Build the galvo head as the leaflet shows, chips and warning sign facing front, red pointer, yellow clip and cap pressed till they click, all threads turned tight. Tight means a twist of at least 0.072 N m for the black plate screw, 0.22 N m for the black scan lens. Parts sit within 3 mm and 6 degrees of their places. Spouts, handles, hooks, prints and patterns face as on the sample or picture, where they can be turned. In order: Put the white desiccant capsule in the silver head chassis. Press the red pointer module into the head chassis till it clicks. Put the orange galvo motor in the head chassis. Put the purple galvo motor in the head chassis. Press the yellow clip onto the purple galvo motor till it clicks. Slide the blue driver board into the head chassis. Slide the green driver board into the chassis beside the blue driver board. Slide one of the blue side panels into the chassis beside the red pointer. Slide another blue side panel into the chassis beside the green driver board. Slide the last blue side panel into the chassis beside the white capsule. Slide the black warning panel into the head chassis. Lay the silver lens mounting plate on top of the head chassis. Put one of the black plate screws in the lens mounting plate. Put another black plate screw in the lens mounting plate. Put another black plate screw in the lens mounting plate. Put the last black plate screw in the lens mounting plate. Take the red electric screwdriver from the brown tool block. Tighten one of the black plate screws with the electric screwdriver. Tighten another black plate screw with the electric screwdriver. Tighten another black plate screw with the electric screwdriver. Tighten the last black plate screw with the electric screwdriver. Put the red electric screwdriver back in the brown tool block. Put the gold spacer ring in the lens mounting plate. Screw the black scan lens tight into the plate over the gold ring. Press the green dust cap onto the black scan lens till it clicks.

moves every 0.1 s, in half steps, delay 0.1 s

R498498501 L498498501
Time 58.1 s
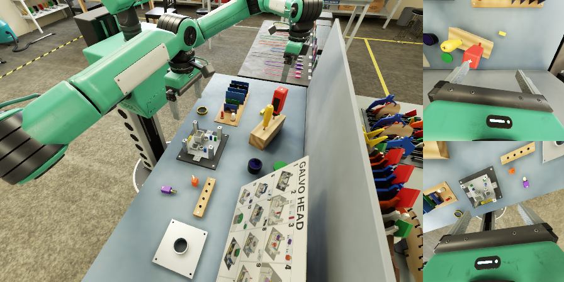C549 R484597371500600501451501413110e425557302 L576602426499600500549501587110e554560516

B496496506
B488486520
B478475537
B472468547
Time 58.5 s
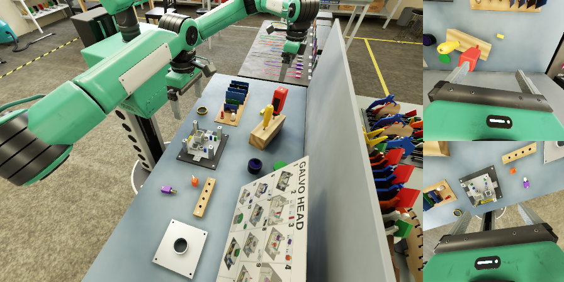C549 R483597373499600501456500410110e427557300 L572603433498600500544501590110e543560522

B471467547
B476472539
B486484524
hold
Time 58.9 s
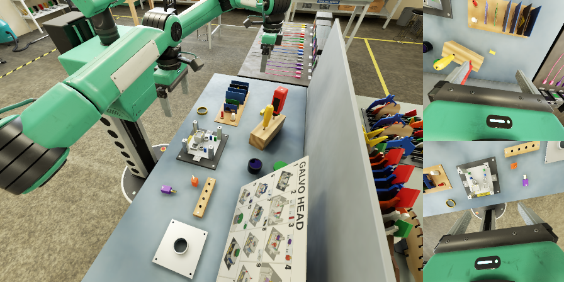C549 R475597375500600501467501406110e430557297 L556601445500600500533500594110e520560530

hold
hold
hold
hold
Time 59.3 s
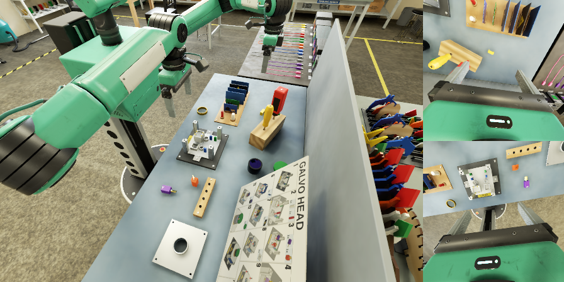C549 R477597376499600501467500406110e431557297 L558602446499600500533501594110e521560531

hold
hold
hold
hold
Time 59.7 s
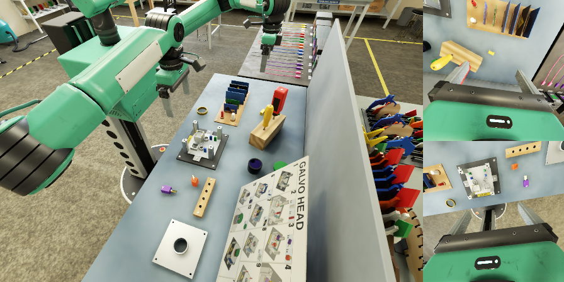C549 R477597376500600501467501406110e430557297 L558602445499600500533501594110e521560531

hold
R497502492500500500460 L491502499500504500460
R502510482500500500460 L485510495500508500460
R507528466500500500460 L476526487500516500460
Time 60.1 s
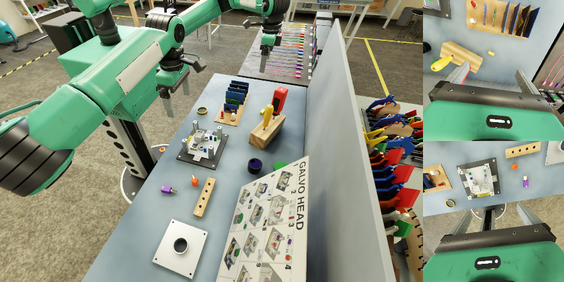C549 R477599373500600501467501406074e429559296 L556604445499600500537501593076e521560531

R508544450500500500460 L468542482500522500460
R509556437499500498476 L458558477500528500465
R512562432e461548469 L451566475500534500500
R512564432e460546472 L448568474499536498500
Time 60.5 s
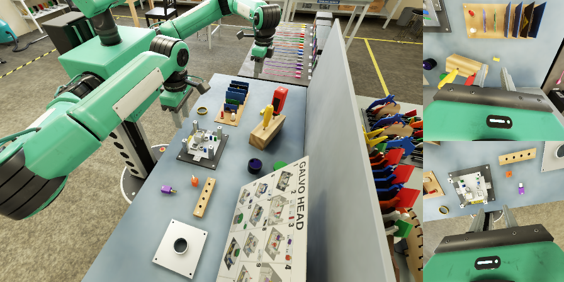C549 R480612359500600501467501406042e422568290 L547617439499600500557500582034e523565531

R512562432500498500500e461546476 L448568474497534499500
R513564431 L451570475498534501500
R514564433 L451572475500536500500e514526480
R512566440499500498500 L451570475500536500500
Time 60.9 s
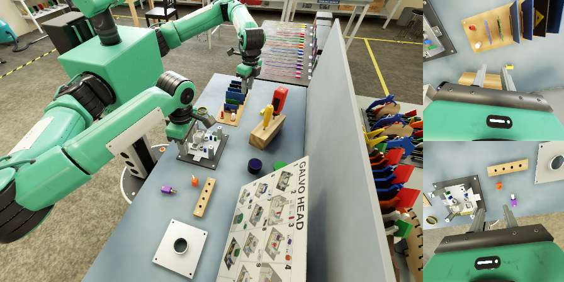C549 R483627344500600501468501405042e414578285 L536633434500600499577500564034e526571528

R509564448 L449568476500534500500
R506550464 L454568478500530500500
R503532480 L464566483500524500500
R501514491 L475552490500518500500
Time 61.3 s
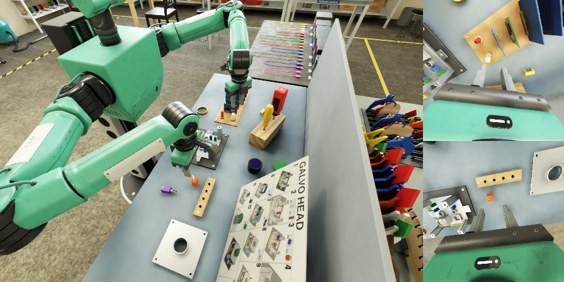C549 R484637337500600501468501405042e409585283 L527648429500600500589500546034e529578523

L483534495498510501500
L491516499498504501500
hold
hold
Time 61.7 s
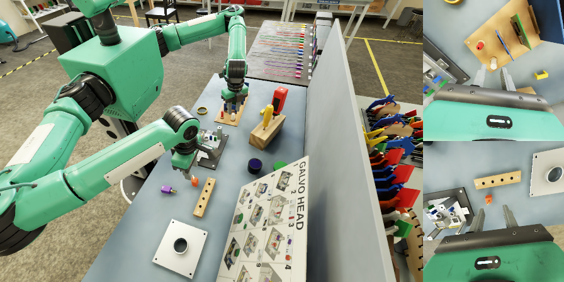C549 R484637337500600500468501405042e409585283 L526651428499600499590501543034e529581521

R499498503 L499498503500500500500
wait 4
R497496503 L497496503
Le499494498
hold
R499498503
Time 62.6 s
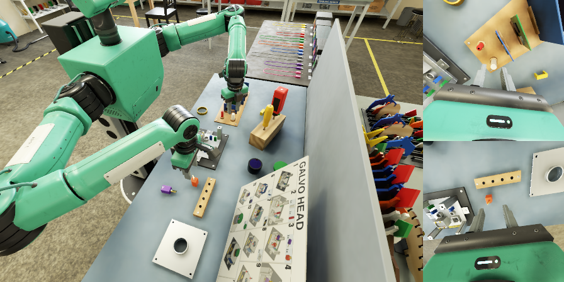C549 R484636337500600500468500405042e409585283 L526651429499600499590501543034e529580522

hold
hold
L499504503
L499512503
L500522500
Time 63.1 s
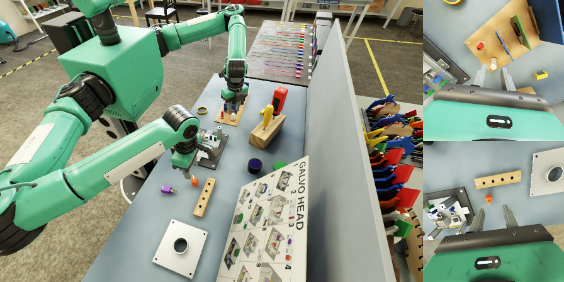C549 R484636337500600500468501405042e409585283 L526652429499600499590501543034e529580521

L500526500
L501522502
L499514503
L498506501500500500500
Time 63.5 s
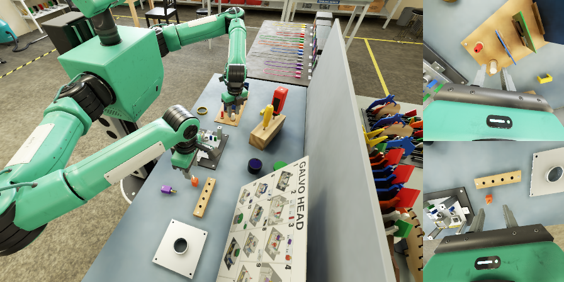C549 R484636337500600500468501405042e409585283 L526657429499600499590501543034e530583521

hold
hold
L499498503500500500466
hold
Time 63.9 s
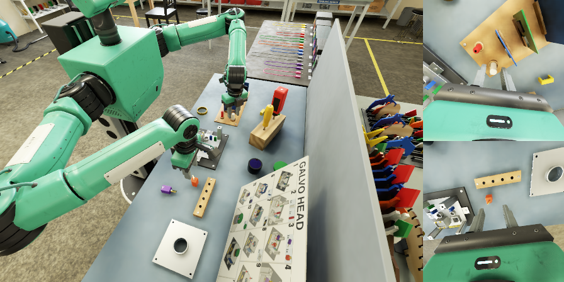C549 R484636337500600500468501405042e409585283 L526658428499600500590501543030e530583521

hold
hold
hold
L498488501
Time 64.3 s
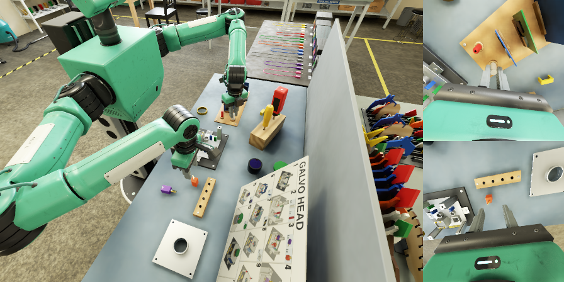C549 R484636337500600500468501405042e409585283 L526657429499600500590501544015e530583521

L498476501
L496454501
L495440498500496500500
L485440488500490500500e496466484
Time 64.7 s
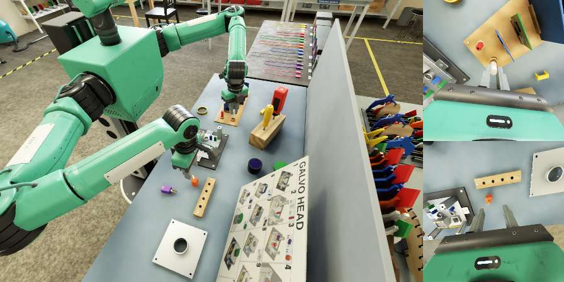C549 R484636337500600500468500405042e409585283 L526649428499600499590501544015e529579521

L477450477500484500500e499466473
L465468462502476499500
L455486452500470500500
L449494446500466500500
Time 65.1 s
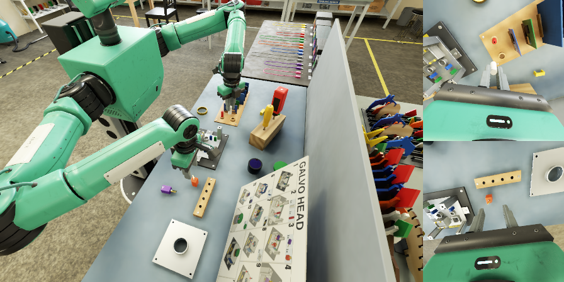C549 R484636337500600500468501405042e409585283 L517642419499600500579500562015e530573512

L446496445498464501500
L445496443498464501500e500484430
L446496445500464500500
L446496445500464500500
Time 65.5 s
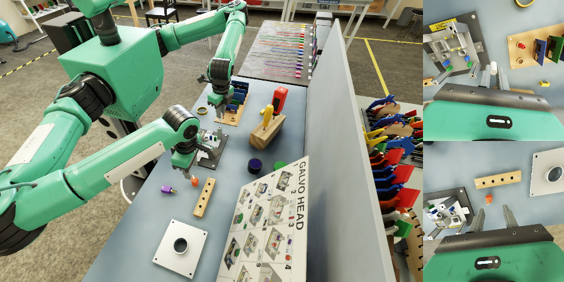C549 R484636337500600500468501405042e409585283 L505641406499600501559500581015e530570497

L449498446497464499500
L452496449497466499500
L456498454500470500500
L467506467500478500500e489492453
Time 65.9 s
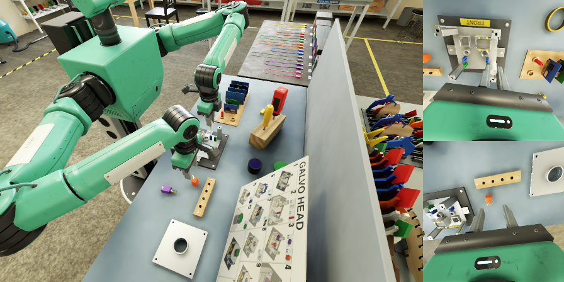C549 R484636337500600500468501405042e409585283 L495641395499600501538500593015e528568482

L480512480498486501500
L489514493498492501500
L496514499
hold
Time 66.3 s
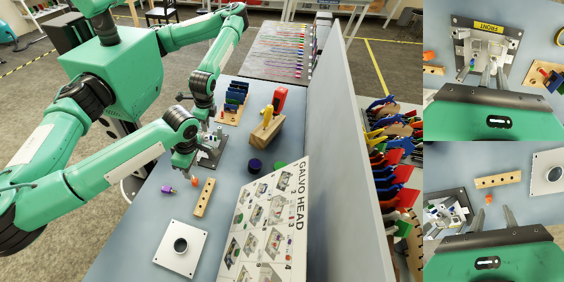C549 R484636337500600500468500405042e409585283 L493644393499600500533500595015e527568478

L499500503
hold
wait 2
L499506503
L498514505
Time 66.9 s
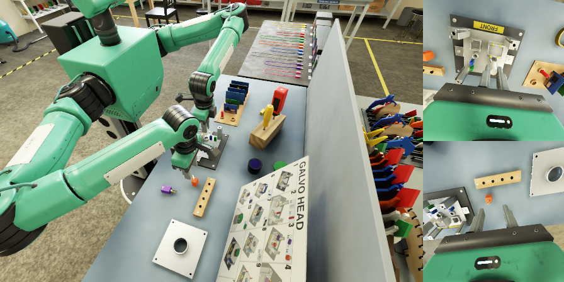C549 R484636337500600500468501405042e409585283 L493645393499600500533500594015e527568478

L496518506
L496518506
L497514503
L499508503
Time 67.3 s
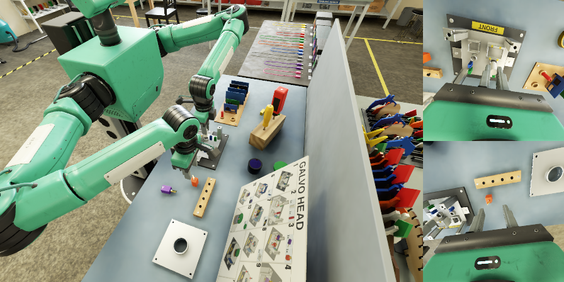C549 R484636337500600500468501405042e409585283 L493649393499600500533500594015e527570478

L501504502
L499504503
L499506503
L499508503
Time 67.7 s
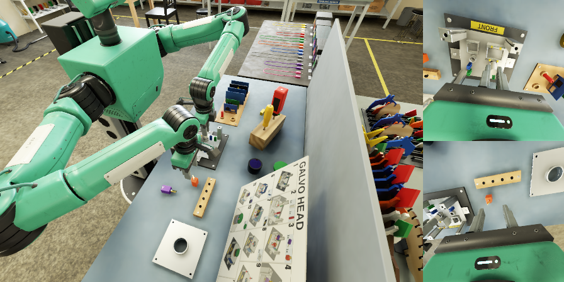C549 R484636337500600500468501405042e409585283 L493650393499600500533500594015e528571477

L499510503
L499510503
L499510503
L499508503
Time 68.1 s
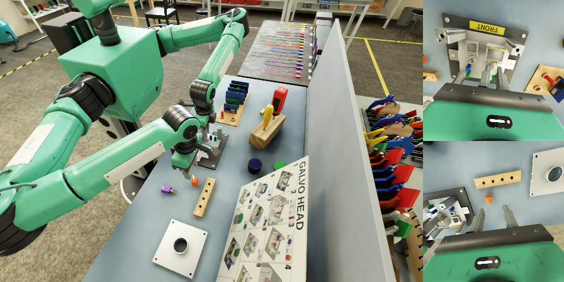C549 R484636337500600500468501405042e409585283 L493652393499600500533500594015e528573477

L499508503
L499506503
L499504503
hold
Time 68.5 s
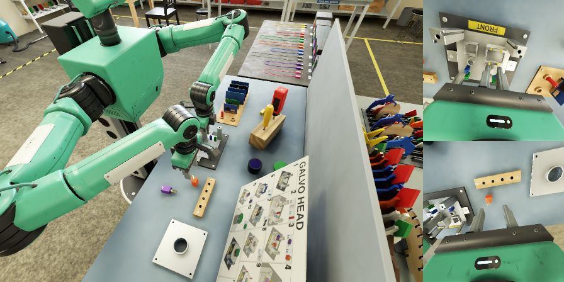C549 R484636337500600500468501405042e409585283 L493654393499600500533500594015e528573477

hold
R498504507 L499502503500500500511
R498514513
R499538520e513506502
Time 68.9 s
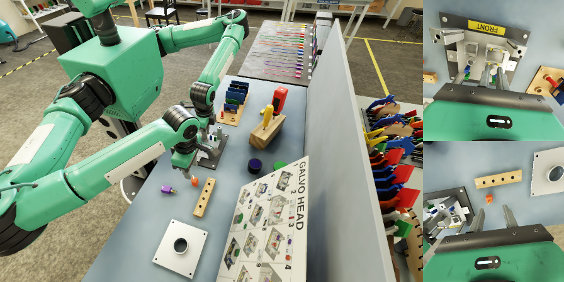C549 R484638338500600501468501405042e410585283 L493654393499600500533500594026e528574477

R498556524e515510501 L499496503
R497550520 L499488503
R498534513 L499478503
R498516507 L499470503
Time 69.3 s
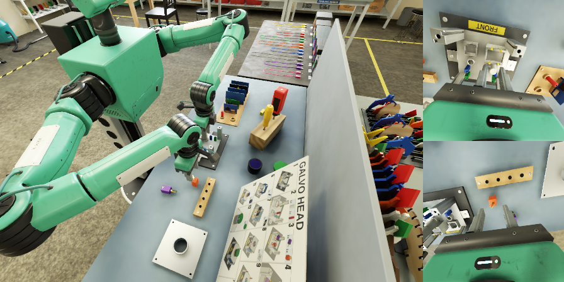C549 R484649342500600500468500405042e412588283 L493652393499600500533500594026e528572477

R498504505 L499468503
L500476506500504500500
R499498503 L505488515500508500500
L513496529500514500500
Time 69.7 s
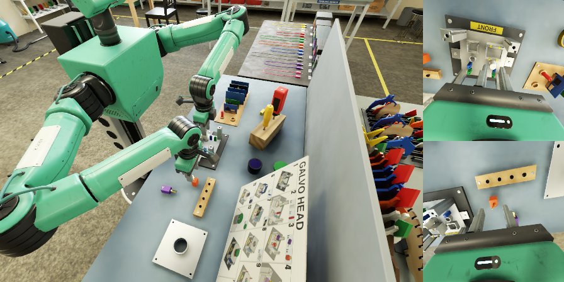C549 R484650342500600500468501405042e412588283 L494648395499600500536500593026e528570479

L519498542500520500500
L523500553500528500500e509504554
L526498561500534500504e507500566
L528498564500536500500
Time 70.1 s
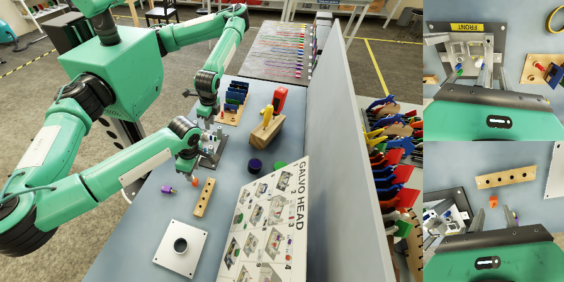C549 R484650342500600500468501405042e412588283 L499648405499600500554500584027e530571491

L528498566500536500500
L530498566500536500500
L529498564500536500500
L528498564500536500500
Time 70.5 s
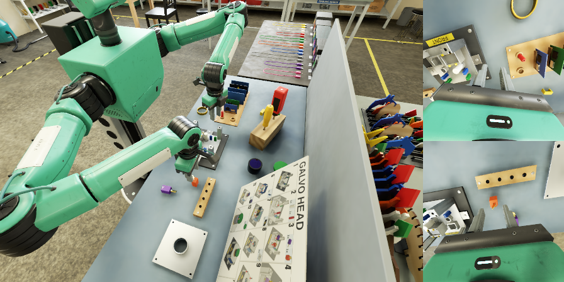C549 R484650342500600500468501405042e412588283 L507647421499600499577501564030e530573508

L529500564502534499500
L525506557502530499500e492508554
L521514546500524500500
L513516529500516500500
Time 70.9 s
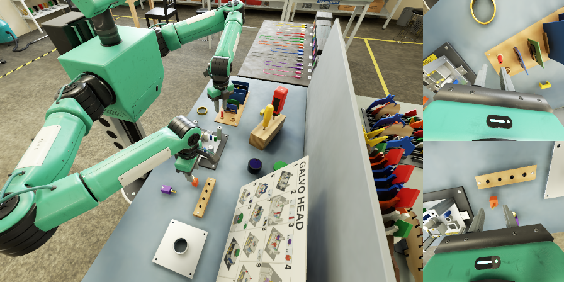C549 R484650342500600500468501405042e412588283 L512650432499600499588501547030e528576522

L507514519500510500500
hold
L499500503
hold
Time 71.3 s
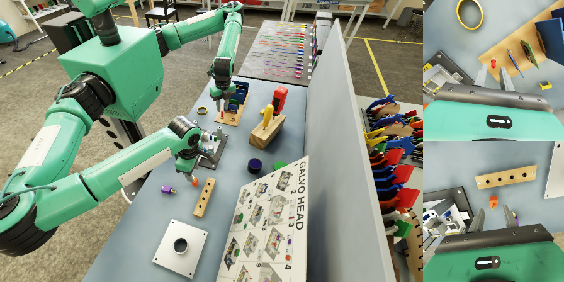C549 R484650342500600500468501405042e412588283 L513651433499600500590501544030e528577524

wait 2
L499504503
L499512503
L499522503
L499526503500502500500
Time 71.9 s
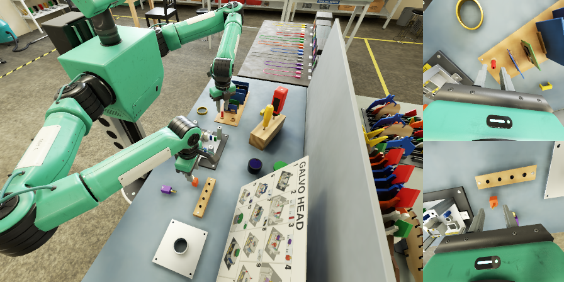C549 R484650342500600500468501405042e412588283 L513654433499600500590501544030e528579524

L499522503
L498516501500500500500
hold
hold
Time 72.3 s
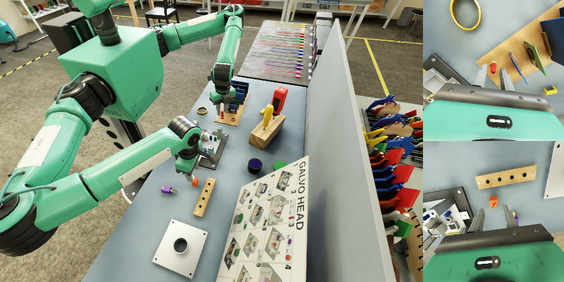C549 R484650342500600500468501405042e412588283 L513658433499600500590501543030e529581523

L499498503500500500470
hold
hold
hold
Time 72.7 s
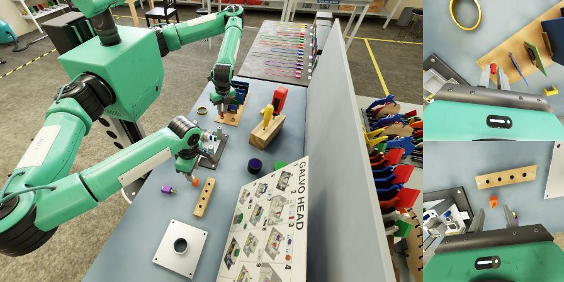C549 R484650342500600500468501405042e412588283 L513658433499600500590501543011e529581523

L498496501
L498488501
L498476501
L499456503
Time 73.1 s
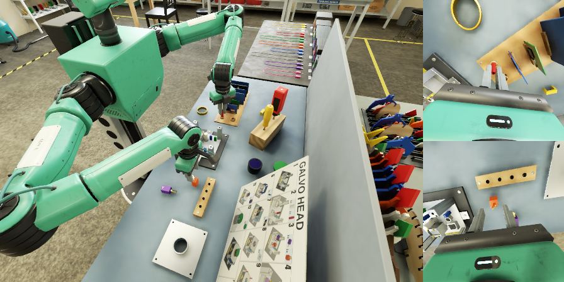C549 R484650342500600500468501405042e412588283 L513655433499600500590501543011e529580523

L497440499e492466503
L491440486e495464487
L485450471e501472468
L475470449e509482442
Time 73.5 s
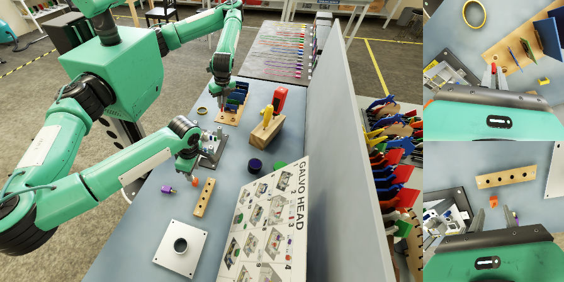C549 R484649342500600500468500405042e412588283 L511643430499600500590501543011e528573521

L466484429e511486419
L461494414e510492399
L456496407e506494394
L455496404e501496391
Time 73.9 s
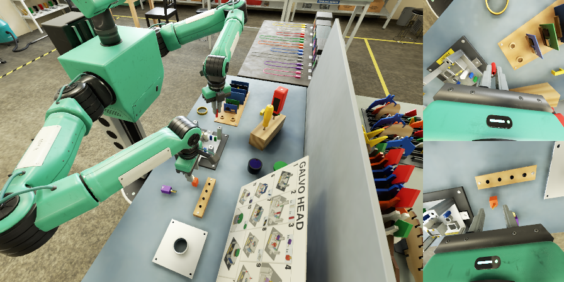C549 R484650342500600500468500405042e412588283 L503641412499600501590501543011e530570500

L455496406497500499500e494498394
L456498407e489502398
L457498409e484504402
L461496421e481504413
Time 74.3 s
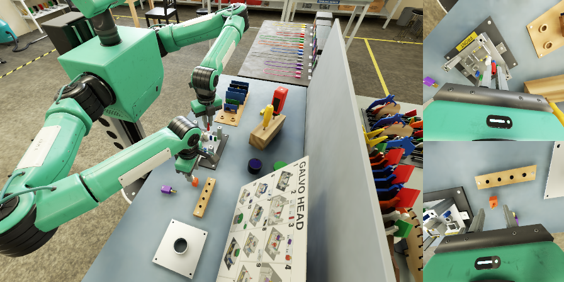C549 R484650342500600500468501405042e412588283 L493641391499600500590501543011e527569477

L469498437e481502430
L479504461e488506455
L488512479
L495522493
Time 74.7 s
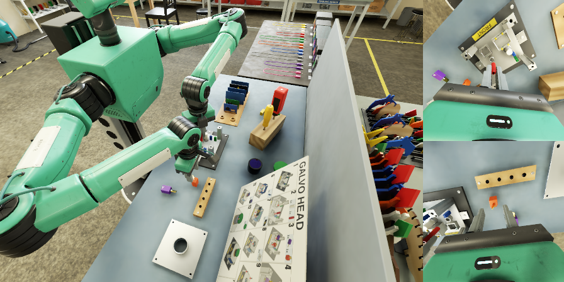C549 R484650342500600500468501405042e413588283 L488643380499600500590501543011e524570466

L498530501
L499528503
L499518503
hold
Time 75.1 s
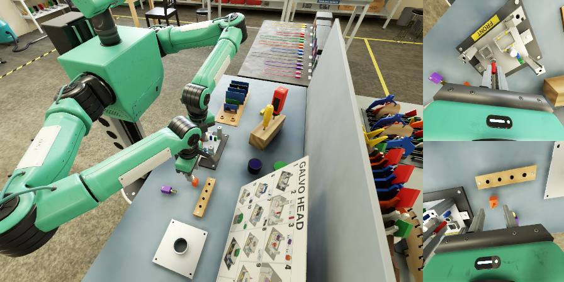C549 R484650342500600500468501405042e412588283 L488648380499600500590501543011e525573465

L499500503
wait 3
L497500503
L498504505
L498506505
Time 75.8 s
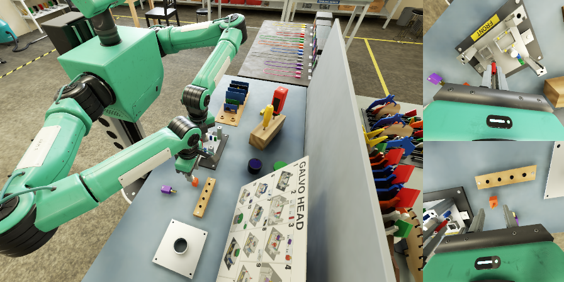C549 R484650342500600500468501405042e412588283 L488649380499600500590501543011e525574465

L499506503
L499506503
L499508503
L499510503
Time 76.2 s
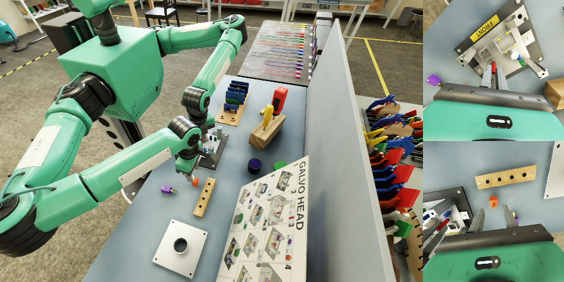C549 R484650342500600500468501405042e412588283 L488651380499600500590501543011e525575465

L498512501
L499516503
L499514503
L499514503
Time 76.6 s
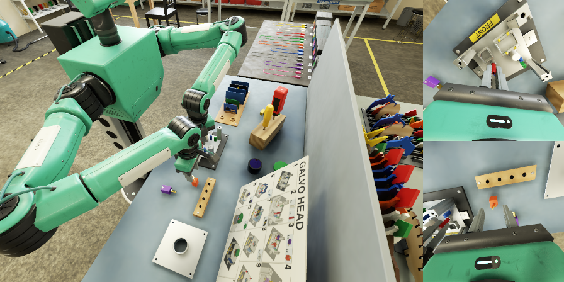C549 R484650342500600500468501405042e412588283 L488653380499600499590501543011e525576464

L499518503
L499524503
L499522504
hold
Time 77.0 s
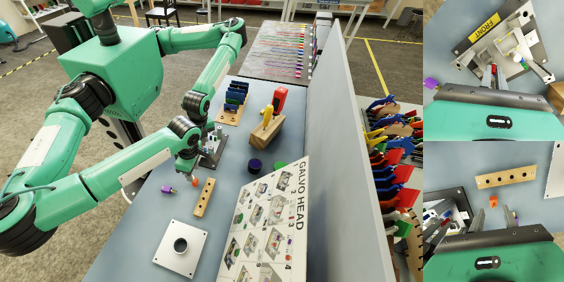C549 R484649342500600500468501405042e413588283 L488654380499600499590501543011e525577464

hold
L499520504
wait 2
R501504502 L498510505
R501512502 L498502505
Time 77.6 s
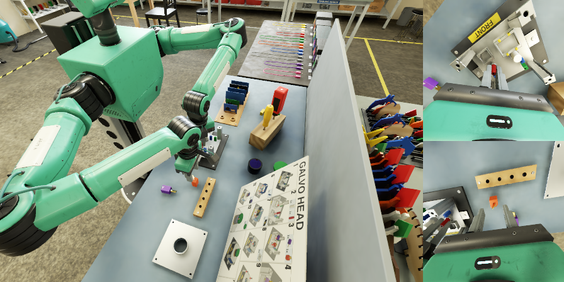C549 R484650342500600500468501405042e413588283 L488655380499600499590501543011e525577464

R500526500
R498534501 L498500505500500500511
R499540503
R499538503
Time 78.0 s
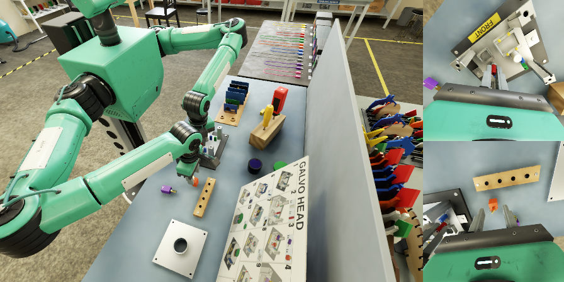C549 R484657342500600500468501405042e413591283 L488655380499600499590501543011e525577464

R499530503
R499518503
L499490503
R498500501499500498460 L499478503
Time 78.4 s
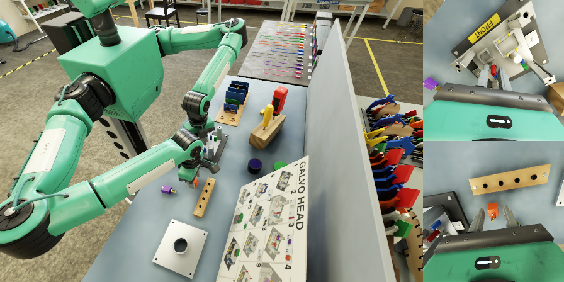C549 R484662342500600500468500405042e414593283 L488655380499600499590501543022e525577464

R500498500499500498460 L499460503
R499498503500500500461 L501444504
L510444509500498500500e497470514
L520456520500496500500e501472525
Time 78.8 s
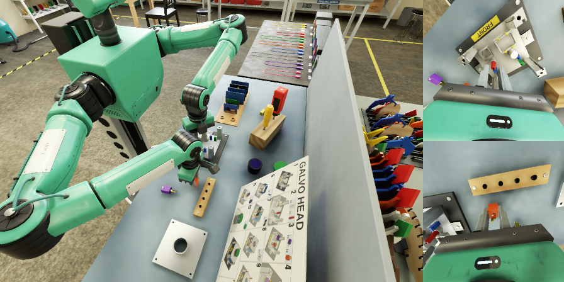C549 R484662342501600500468501405021e413593283 L488645381499600499590501543022e525571467

L538474533500492500500
R501496502 L553488547500490500500
R501488502 L566496559501486502500
R499478504 L575498566500484500528
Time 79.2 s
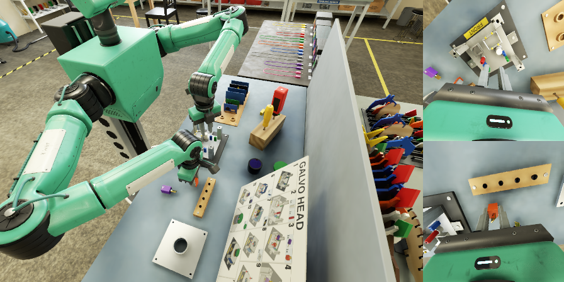C549 R484662341501600500468501405021e413593283 L500641390499600499586501551022e528570479

R498460518e510480503 L578500568500484500500
R494442532498500501500e519470506 L578500568500486500500
R495430551 L578500568502486499500
R497430567 L578498568502484499500
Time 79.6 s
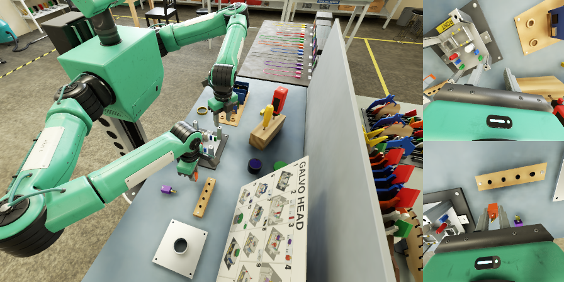C549 R484650348501600500468500405021e417588284 L518641404499600500580501560050e530571497

R496436578 L579498565500484500500e500504564
R495446587 L579500567500484500500
R495458593500502500500 L578502568500484500500
R494472596e578468540 L575508566500484500500
